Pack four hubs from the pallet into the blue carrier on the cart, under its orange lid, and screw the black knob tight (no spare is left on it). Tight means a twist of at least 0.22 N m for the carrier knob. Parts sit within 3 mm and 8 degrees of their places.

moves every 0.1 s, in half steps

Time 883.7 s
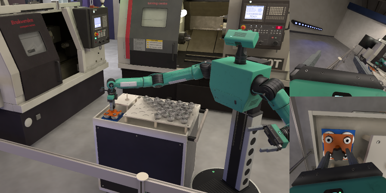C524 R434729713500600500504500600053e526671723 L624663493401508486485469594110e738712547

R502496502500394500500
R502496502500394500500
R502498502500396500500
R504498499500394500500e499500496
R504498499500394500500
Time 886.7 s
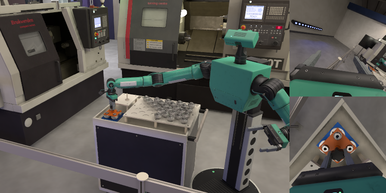C524 R434729713500600500452500588039e526670724 L624663493401508486485469594110e738712547

R504498499500604502500
R504498499500606502500
R504498499500606502500e500512490
R504498499500606502500
R504498497500606502500
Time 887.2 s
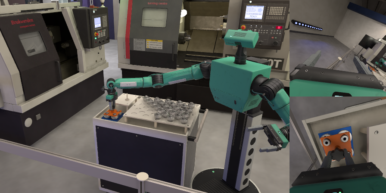C524 R434729714500600500548500588039e526672722 L624663493401508486485469594110e738712547

R504498497500606502500
R504498497500606502500
R504500497500606500500
R504500497500604500500
R504500497500604500500e502508487
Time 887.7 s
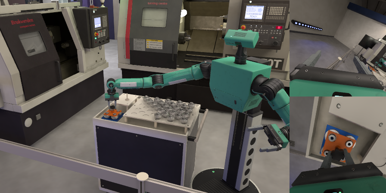C524 R434729714500600500600500506039e526673721 L624663493401508486485469594110e738712547

R504500497500606500500
R504500497500606500500
R504500497500606500500
R504500497500606500500
R504500497500598500500
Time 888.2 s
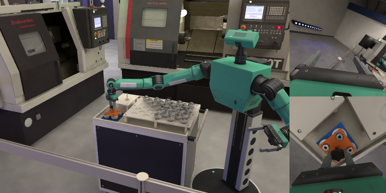C524 R434729714500600500558500419039e527674720 L624663493401508486485469594110e738712547

R504500497500560500500e499506486
R504500497500520500500
hold
hold
R504500497500500500514
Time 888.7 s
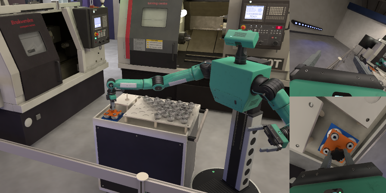C524 R434729714500600500534500406039e527675719 L624663493401508486485469594110e738712547

hold
hold
hold
R504496501500474500500
R504496501500432500500
